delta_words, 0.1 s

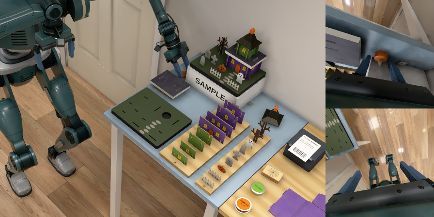R -276 1026 1223, 0 100 0, -77 0 -63, 110. L 215 1307 1537, 46 82 -35, 61 0 80, 51. Base. Camera 1320, 6 71 70, 100 -9 0

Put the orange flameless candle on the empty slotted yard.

L close 40
